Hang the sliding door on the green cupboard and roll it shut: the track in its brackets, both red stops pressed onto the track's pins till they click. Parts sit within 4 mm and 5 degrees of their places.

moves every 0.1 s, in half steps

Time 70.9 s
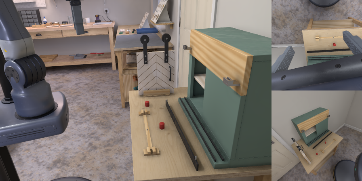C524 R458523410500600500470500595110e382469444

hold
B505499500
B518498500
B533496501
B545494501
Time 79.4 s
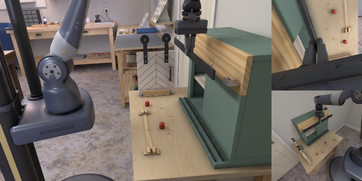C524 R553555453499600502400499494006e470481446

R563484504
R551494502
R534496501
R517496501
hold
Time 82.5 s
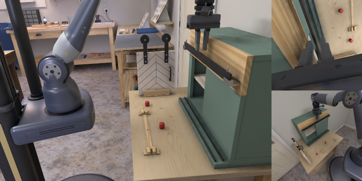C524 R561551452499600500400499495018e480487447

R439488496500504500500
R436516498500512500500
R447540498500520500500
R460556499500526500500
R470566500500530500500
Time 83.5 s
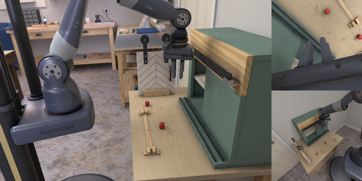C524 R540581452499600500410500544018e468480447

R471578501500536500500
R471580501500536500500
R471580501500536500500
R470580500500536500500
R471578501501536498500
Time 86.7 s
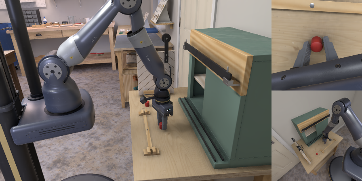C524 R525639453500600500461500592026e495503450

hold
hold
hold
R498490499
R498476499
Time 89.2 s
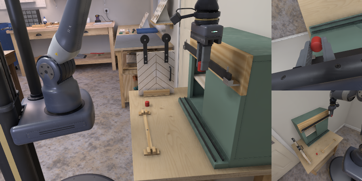C524 R549553403499600501490499599023e471483428

R529448466498506499500
R536456476498504499500
R541466484500504500500
R542478493
R539486499
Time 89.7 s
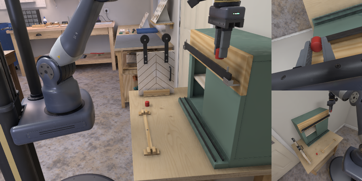C524 R561542397499600500494500600023e481491423

R539490501
R532494502
R520496504
R510496502
hold
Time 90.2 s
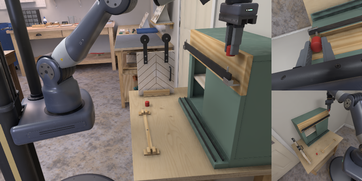C524 R568540397499600500494500600023e490500422

hold
hold
R496510500
R495524502
R495528502
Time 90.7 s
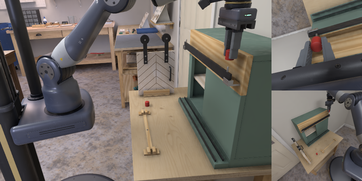C524 R567544397499600500494500600023e489499422

R495526502
R496524500
R496522498
R498520499
R497518501
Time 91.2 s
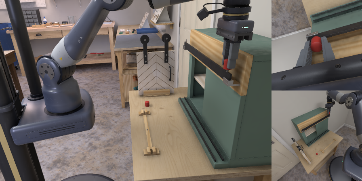C524 R567551397499600500494500600023e487498422

R497520501
R497522501
R497520501
R497526501
R497528501
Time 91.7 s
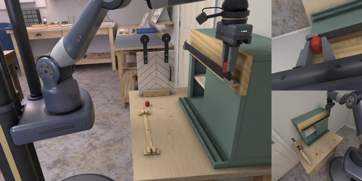C524 R567553397501600500494500600023e487497423

R497526501
R497516501
R497504501
R497494501
R497484501
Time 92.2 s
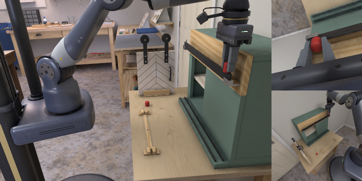C524 R567553397499600500494500600023e487498423

R497482501
hold
hold
hold
R496502500
R496508500
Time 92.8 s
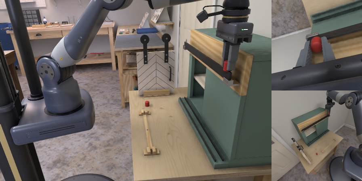C524 R567552397500600500494500600023e487497423

hold
hold
hold
R497496501500500500517
hold
hold
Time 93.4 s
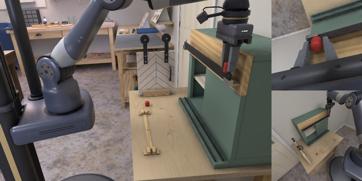C524 R567552397500600500494500600034e487497422

hold
R498500499
hold
R492498499
R481496499
R463494500
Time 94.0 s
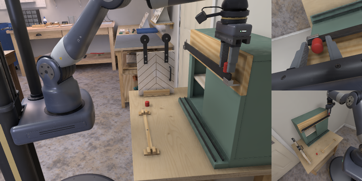C524 R565552397499600500494500600040e486496423

R445494503
R439502516
R446516536
R456532553
R464542565
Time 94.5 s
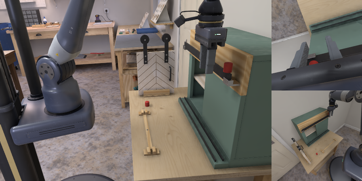C524 R551556404500600500494500600040e473484428

R468548573
R468552578
R467554581
R466556583
R465558585
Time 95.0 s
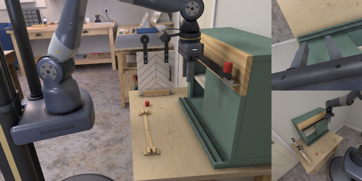C524 R544569423500600500494500600040e467479437

R464558587
R465558585
R466556583
R465558585
R465558585
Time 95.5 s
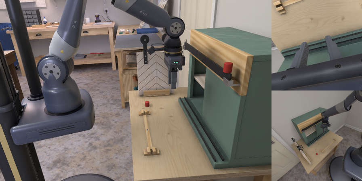C524 R533588449500600500494500600040e467479446

R465558585
R465558585
R466558583
R465558585
R466558583
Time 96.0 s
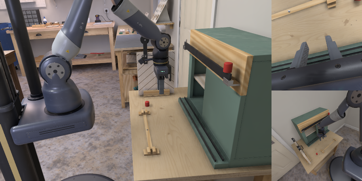C524 R524604473500600500494500600040e471483457

R465558585
R464558582
R463558584
R465558585
R466558583
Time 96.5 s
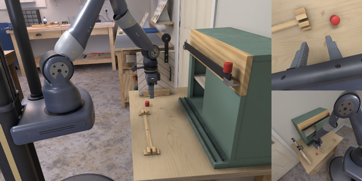C524 R515621497500600500494500600040e476492474

R469550570
R478534549
R487518527
R495506511
hold
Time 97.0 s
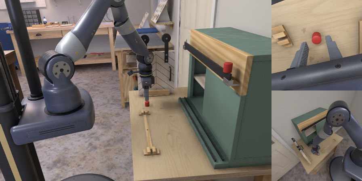C524 R510629509500600500494500600040e477498484

R499498497500500500500
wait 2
R502508496
R504518495
R504530495
R502538496
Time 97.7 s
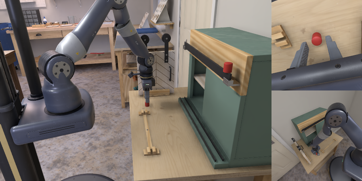C524 R511633508500600500494500600040e479501485

R499536497
R499524497
R499510497
R499502497
hold
hold
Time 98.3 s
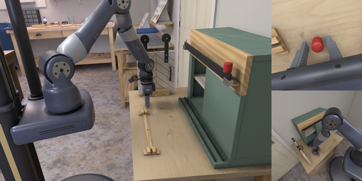C524 R511639508500600500494500600040e482505487

R500498500500500500460
hold
R499500497
hold
hold
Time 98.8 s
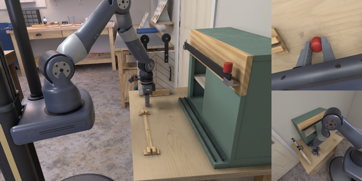C524 R511639508500600500494500600022e482505487

hold
R498490499
R498476499
R503452499
R510424497
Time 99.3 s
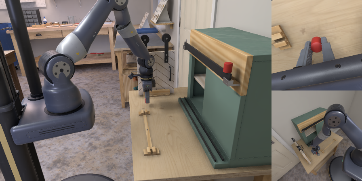C524 R511631508500600500494500600022e480501485

R519408497
R529404499
R538400498
R540402497
R540402497
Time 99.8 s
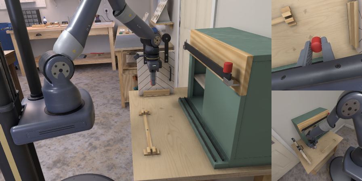C524 R520605508500600500494500600022e471489475

R539404499
R540402497
R540404497
R540404497
R538406496
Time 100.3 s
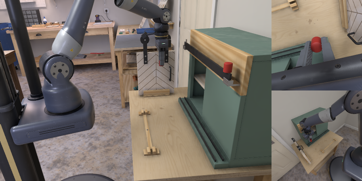C524 R532578507500600500494500600022e467483469

R538406496
R538410498
R536416497
R531422498
R531426498
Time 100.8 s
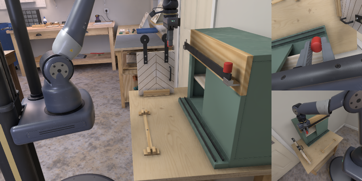C524 R541554507500600500494500600022e468484468

R536432497
R538446498
R541460500
R543470500
R541480500
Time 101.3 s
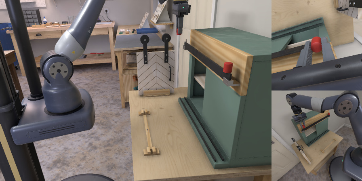C524 R553542507499600500494500600022e477491470

R537488500
R535492499
R529494499
R520494499
R509496499
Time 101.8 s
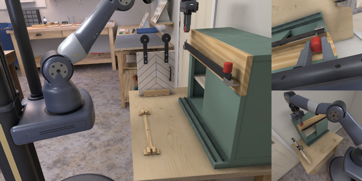C524 R561540508500600500494500600022e487501473

hold
R499498497
hold
hold
R498512499
R497524497
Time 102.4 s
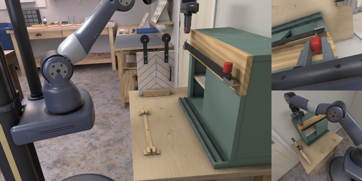C524 R561543508499600500494500600022e487501473

R495528496
R497526497
R498524499
R498520499
R497520497
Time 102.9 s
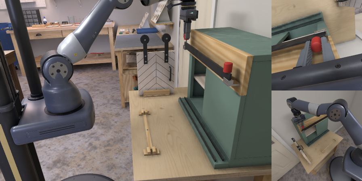C524 R561550507500600500494500600022e485499472

R497520497
R499520497
R498520499
R498522499
R498528499
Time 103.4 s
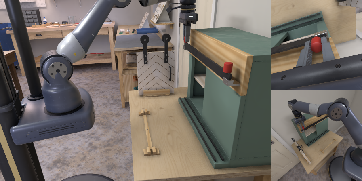C524 R561553507501600500494500600022e485498472

R498530499
R499526497
R499516497
R499506497
R498494499
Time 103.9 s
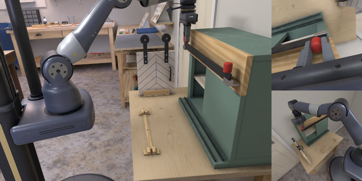C524 R561553507500600500494500600022e485499472

R498484499
hold
R497488497
hold
hold
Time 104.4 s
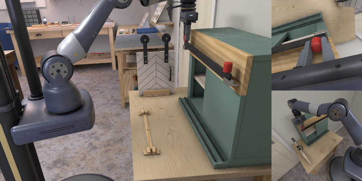C524 R561551508500600501494499600022e485499472

R497502497
R497508497
R499506497
hold
hold
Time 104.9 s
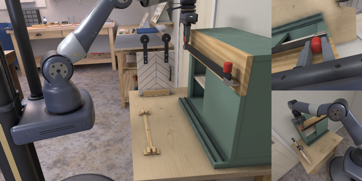C524 R561553507500600500494500600022e485499472

R499498497500500500518
hold
hold
hold
R496498498
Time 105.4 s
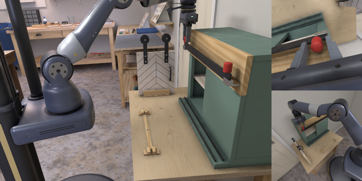C524 R561553507499600499494501600040e485499472

R488496497
R476494496
R457494495
R440492495501498498500
R430494491503496499500
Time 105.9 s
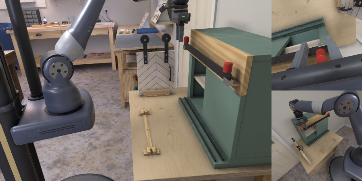C524 R550552507500600500493500600040e477490470

R425502489503492499500
R427510487503490497500
R428514486504488495500
R425516482504486495500
R423520483504482495500
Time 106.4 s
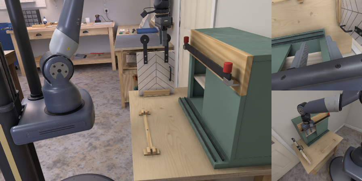C524 R530556503504600504482497598040e459477463

R425526489505478493500
R429532494508474492500
R442536500508472490500
R455540505508470490500
R469540511508470490500
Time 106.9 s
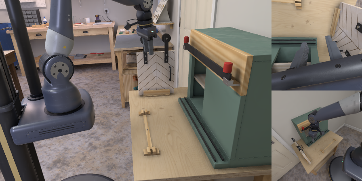C524 R514566503511599513456493590040e445471457

R479542515508468490500
R488544519511468489500
R493546521511466489500
R502544522509466489500
R508544527509466489500
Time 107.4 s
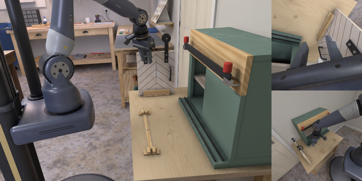C524 R512577509514596524432492573040e447472458

R518546531511466489500
R528546533512466487500
R541544536510466487500
R556544542509466489500
R570542546509468489500
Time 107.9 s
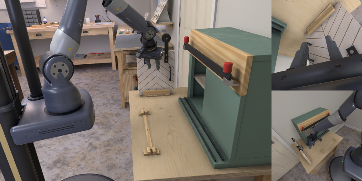C524 R524591521514591539410495543040e461479466

R580538548508472490500
R585532546508476492500
R583526541508480492500
R565518531505484493500
R541510521504490495500
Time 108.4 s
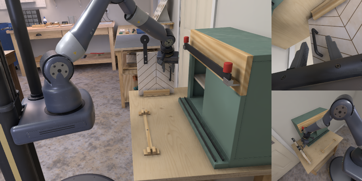C524 R544599532511588546403500524040e479494474

R520502510
hold
hold
hold
R499504502500500500486
R500512506
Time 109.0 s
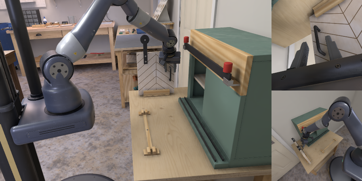C524 R546600533511587547403500524035e482496474

R500520511
R500524515
R502528516
R503528514
R501520509
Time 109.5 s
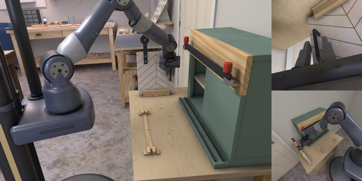C524 R547607537511588547403500523026e485502478

R500512506
R499506502
hold
hold
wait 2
R498498499500500500474
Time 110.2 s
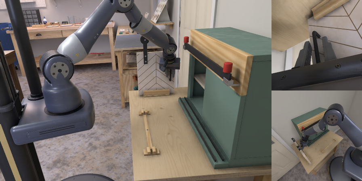C524 R547609538511588547403500524026e485503479

hold
hold
hold
hold
hold
R498494499
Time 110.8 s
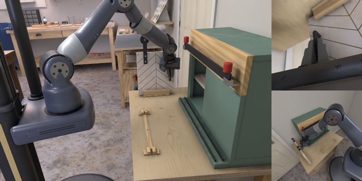C524 R547609538512588547403500524008e485503479

R498486499
R499470497
R499450497
R497438492503504503500
R497428481504510506500
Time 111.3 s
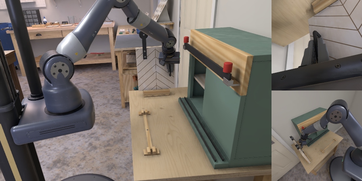C524 R547600538514588546403502526008e482498478

R495438465503518508500
R492464447502528505500
R490484435503534503500
R489486433503534503500
R488486435502536505500
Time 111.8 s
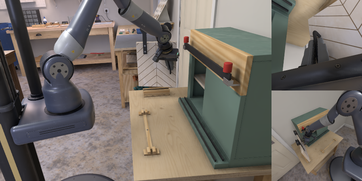C524 R545593522526588541415501552008e474488470

R488488435502536505500
R488488435503534503500
R487486432503536503500
R487486432503536503500
R489488433503536503500
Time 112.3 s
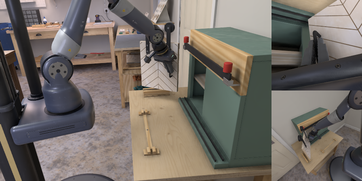C524 R542591504538588529437501578008e466481463

R488488435503536503500
R486486434504536502500
R487488432504534502500
R490490429504534502500
R493492428504536502500
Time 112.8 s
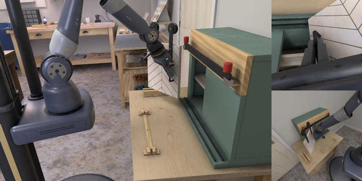C524 R540590485545588515467501594008e460477457

R494496424504536502500
R500498422504536500500
R504502417504536500500
R510506413504534500500
R514512408504534500500
